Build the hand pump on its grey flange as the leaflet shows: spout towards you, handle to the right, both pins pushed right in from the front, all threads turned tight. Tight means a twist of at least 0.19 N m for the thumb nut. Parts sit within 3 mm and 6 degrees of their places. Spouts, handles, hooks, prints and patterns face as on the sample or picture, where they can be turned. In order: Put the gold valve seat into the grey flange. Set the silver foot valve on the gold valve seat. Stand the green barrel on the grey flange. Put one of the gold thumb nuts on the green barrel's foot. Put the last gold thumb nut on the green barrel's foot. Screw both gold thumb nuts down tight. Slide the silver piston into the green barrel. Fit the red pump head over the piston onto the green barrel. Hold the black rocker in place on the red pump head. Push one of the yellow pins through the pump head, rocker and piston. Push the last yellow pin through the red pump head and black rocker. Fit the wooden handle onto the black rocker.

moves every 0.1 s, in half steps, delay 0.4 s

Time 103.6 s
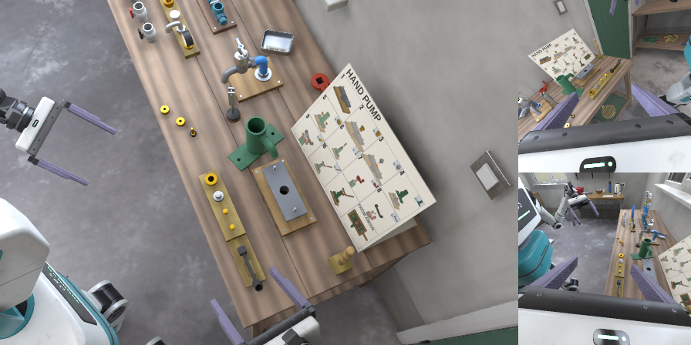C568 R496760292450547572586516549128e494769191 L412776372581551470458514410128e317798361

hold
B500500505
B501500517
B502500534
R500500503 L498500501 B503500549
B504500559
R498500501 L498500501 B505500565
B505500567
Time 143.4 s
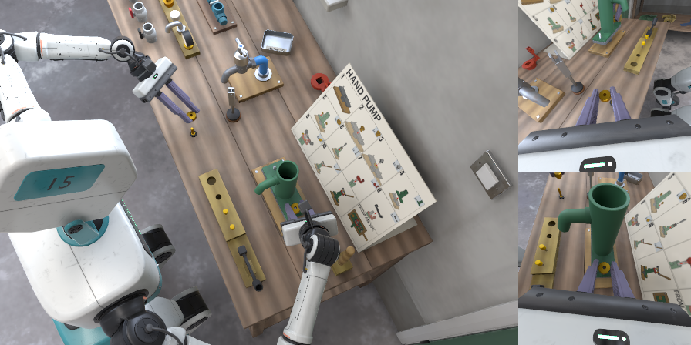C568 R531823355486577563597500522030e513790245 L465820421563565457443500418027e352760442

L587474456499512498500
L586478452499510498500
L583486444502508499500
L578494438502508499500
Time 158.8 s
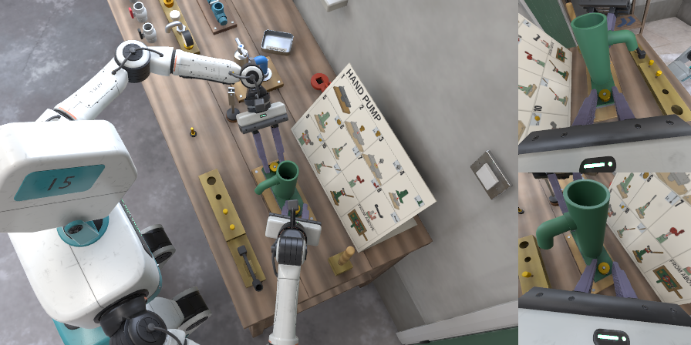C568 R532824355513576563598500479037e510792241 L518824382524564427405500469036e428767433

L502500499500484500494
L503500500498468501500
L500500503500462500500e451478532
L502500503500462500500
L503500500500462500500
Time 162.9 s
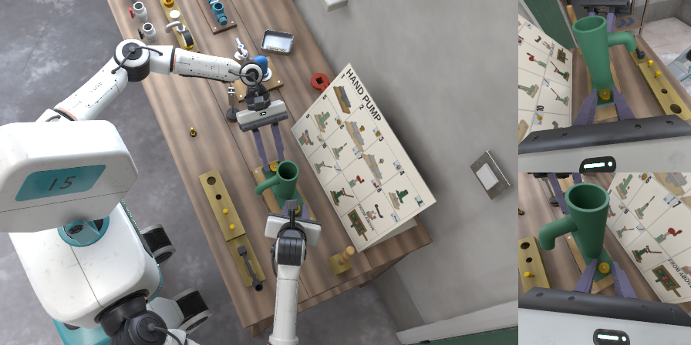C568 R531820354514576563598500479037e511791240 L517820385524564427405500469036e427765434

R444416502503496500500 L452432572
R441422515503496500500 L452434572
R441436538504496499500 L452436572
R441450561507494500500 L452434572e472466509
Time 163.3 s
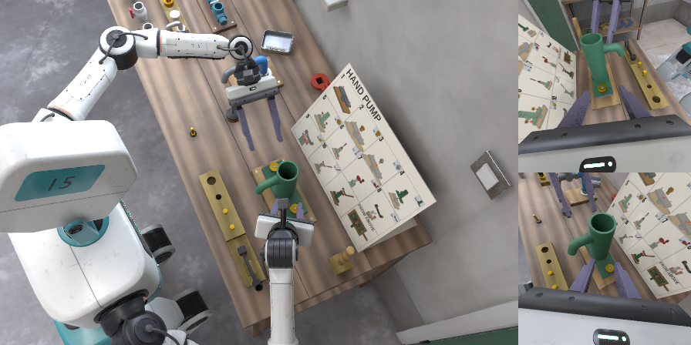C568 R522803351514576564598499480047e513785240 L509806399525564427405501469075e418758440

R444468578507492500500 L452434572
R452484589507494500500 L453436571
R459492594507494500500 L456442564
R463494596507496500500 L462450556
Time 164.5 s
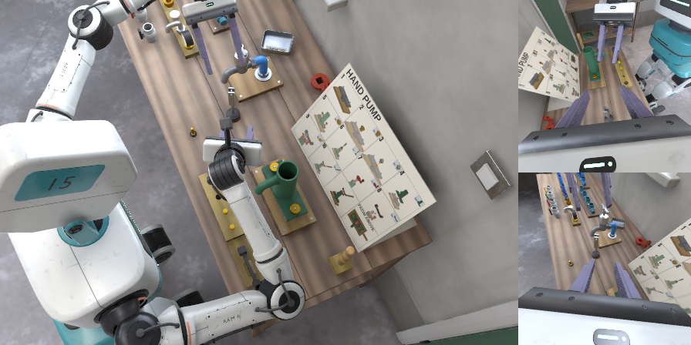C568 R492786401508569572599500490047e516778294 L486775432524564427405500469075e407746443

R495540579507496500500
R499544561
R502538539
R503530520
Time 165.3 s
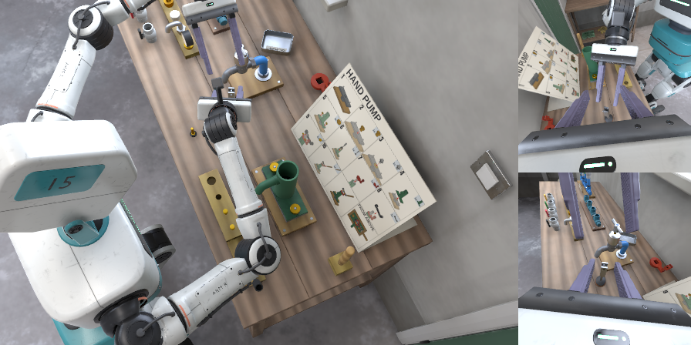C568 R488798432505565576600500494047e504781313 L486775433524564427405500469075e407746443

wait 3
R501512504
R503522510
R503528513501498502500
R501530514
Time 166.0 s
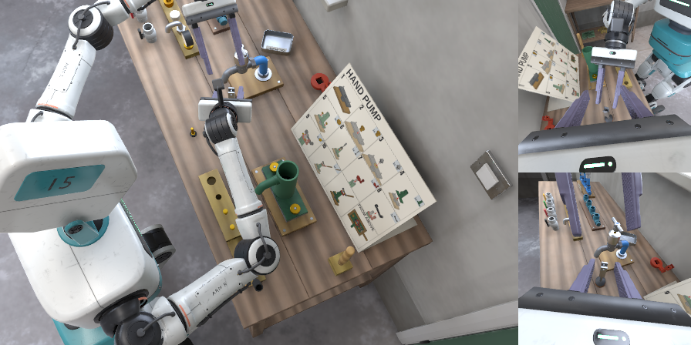C568 R488799432505564576600500494047e504781313 L486775432524564427405500469075e407746443

R501532514
R501530514
R501526512
R502520509
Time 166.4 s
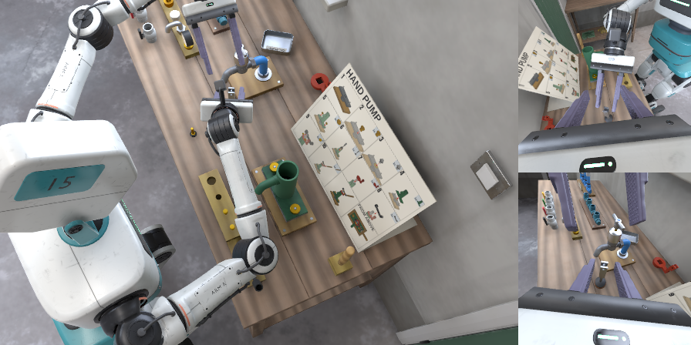C568 R488805435504564577600501494047e503784313 L486775432524564427405500469075e407746443

hold
R498504501
R498500501500500500462
hold
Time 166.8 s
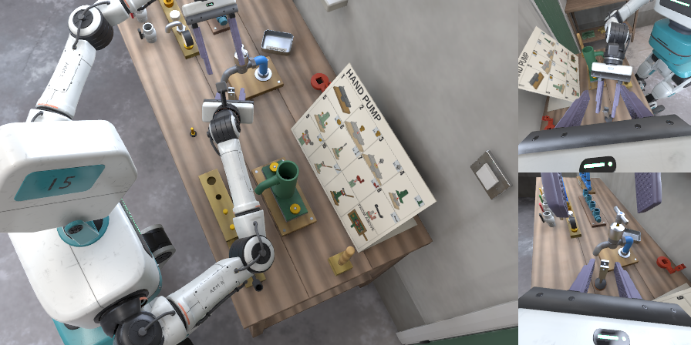C568 R489810437504564577600500495047e501786314 L486775432524564427405500469075e407746443

hold
hold
hold
hold
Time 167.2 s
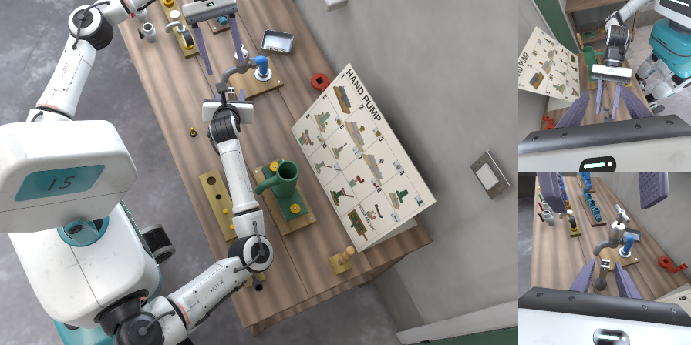C568 R489811437504564577600500495047e500786314 L486775432524564427405500469075e407746443

hold
hold
R503482498500502500500
R508460491500506500500
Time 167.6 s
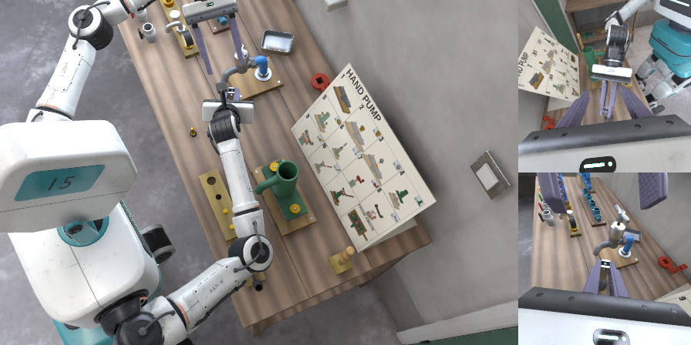C568 R489811437504564577600500495018e500786314 L486775432524564427405500469075e407746443

R519432475502514499500
R530418457503522500500
R540418444503530500500
R545424438502534499500
R547430434502536499500
R546432432503538500500
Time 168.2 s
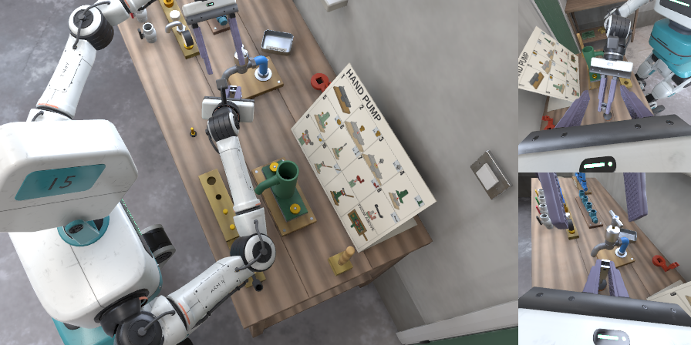C568 R492802433510565576599500487018e504781313 L486775433524564427405500469075e407746443

R547434429503538500500
R544434426502536499500
R542434423502536499500e521444479
R539432420502536499500e527414467
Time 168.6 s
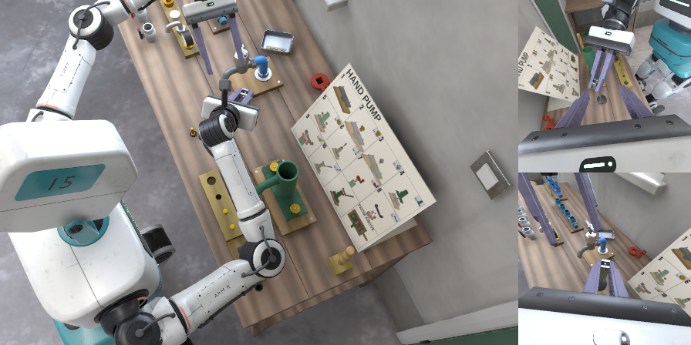C568 R501786420529565571592500462018e508775309 L486775433524564427405500469075e407746443

R538432415502536499500e524398459
R537436414500536500500e518398454
R540440414500538500500e510400450
R543442414502538499500e503404448
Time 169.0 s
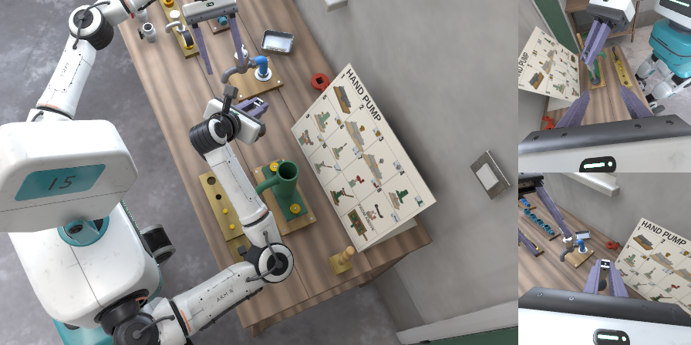C568 R510773403547564561579501438018e513762304 L486775433524564427405500469075e407746443

R544452419502536499500e497416447
R541466426500532500500e494432452
R532490446500524500500e494454462
R520510467502516499500e497472472
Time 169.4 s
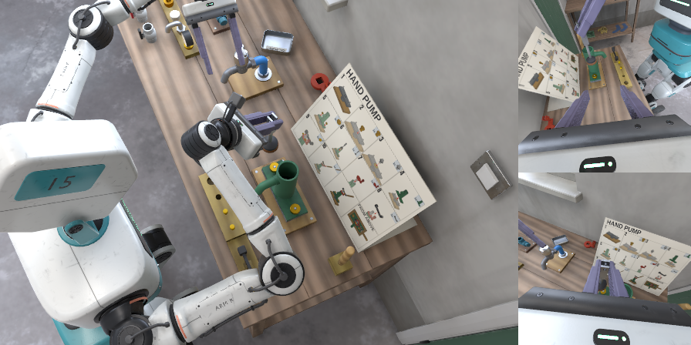C568 R519760385561565546559501419018e515741294 L486775433524564427405500469075e407746443

R509520483499508498500e499486483
R502518493e500492493
R499508498e499496496
Re499498498
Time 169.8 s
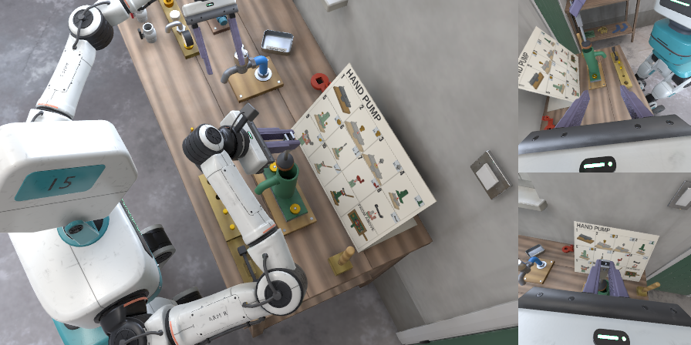C568 R527756371569564532541501409018e515730285 L486775432524564427405500469075e407746443

R498498501
R498496501502500499500
hold
hold
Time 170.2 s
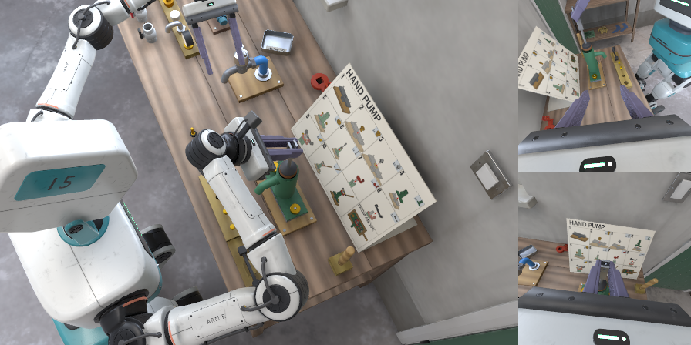C568 R527759369570564530539500408018e514729284 L486775433524564427405500469075e407746443

hold
R498502501
R498506501499500498500
R498508501
R498506501
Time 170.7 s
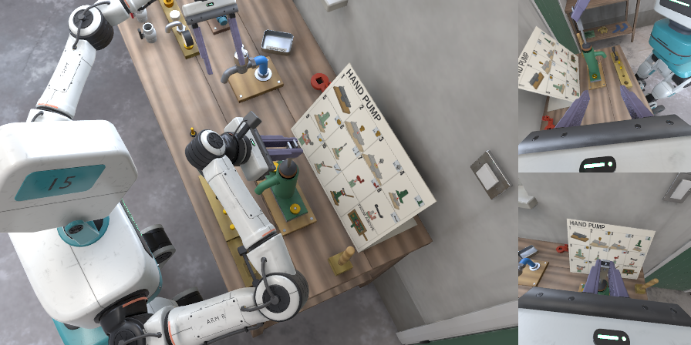C568 R527759370570564530539501408018e514729284 L486775433524564427405500469075e407746443

R497508500
R497512500
R499516498498500501500
R500520500
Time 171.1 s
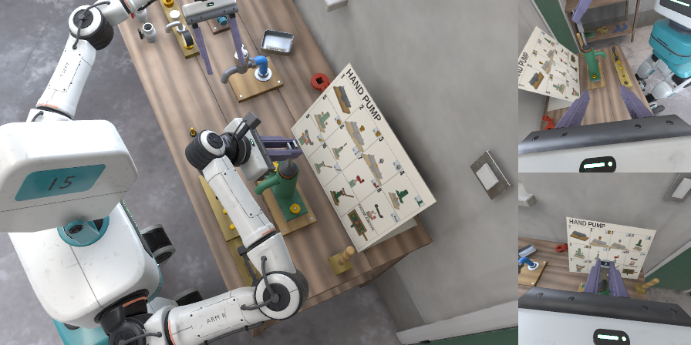C568 R527761370571564530539500408018e515730284 L486775432524564427405500469075e407746443

R500522500
hold
hold
R502536499496498505500 L518496504500492500460
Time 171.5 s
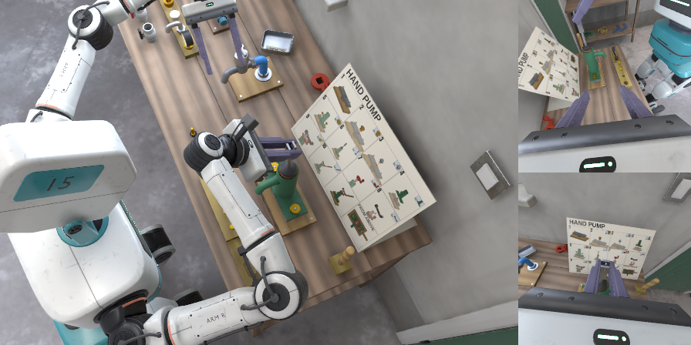C568 R527761370572563530539500408018e515730285 L486775432524564427405500469075e407746443

R502554499 L536492508500484500460
R502572499495500506500 L553490510499476498460
R503586500 L565490513498468497469
R503590500 L568492516498464497500
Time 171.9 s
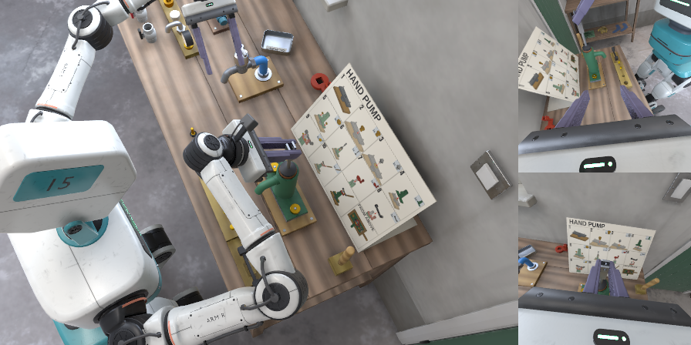C568 R527762370572563530539500408018e515731284 L487774433526564428406500467075e407746443

R502592499 L566492517499462496500
R502590499 L560496519499462496500
R502588499 L553502520496462495500e472498509
R502580499 L549508521496462495500e469496509
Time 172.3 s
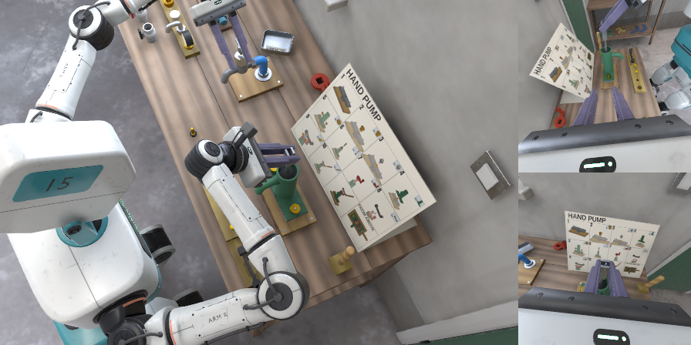C568 R527772370572562530539500408018e517736285 L499772435542563434415501447032e408746443

R502566499 L546512520499462496500
R502534499496500505500 L549516521499464496500
R503506500498500504500 L553518520499464496500
R503502500 L557522519498462497500
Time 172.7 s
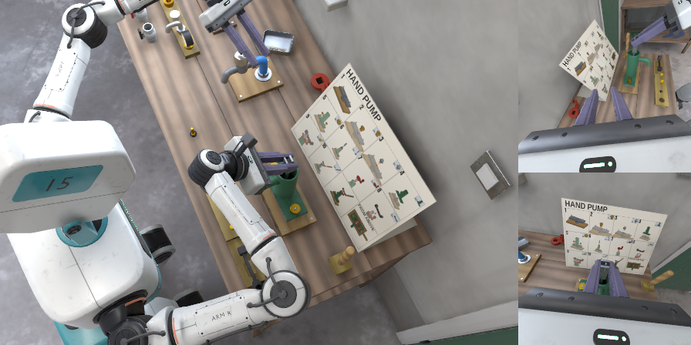C568 R527783370572562530539500408018e518741286 L511772439561560448434503425031e402745444

L559520518499462496500
L562524515499462496500
L567530515499462496500
L568532516499462496500
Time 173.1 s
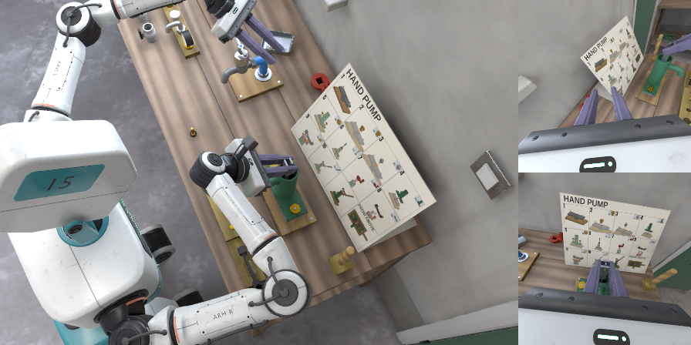C568 R527785370571564530539500408018e518742286 L522776443575558467458503409031e400745445

L569534515499462496500
L568538513499462496500e566456462
L560540512499464496500e571450451
Re499494496 L541532511499472496500e559460455
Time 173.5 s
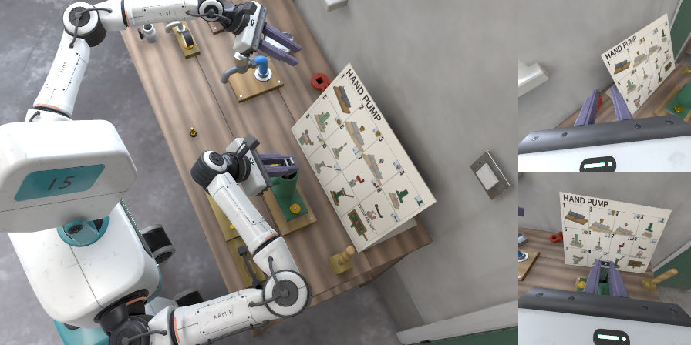C568 R527785370571564530539500408018e518742286 L537782446583555489485503401031e407743443

L525528506499482498500e545472463
L518524504500486500500e544470459
L516522505500486500500e545468453
L515522506500486500500e538486464
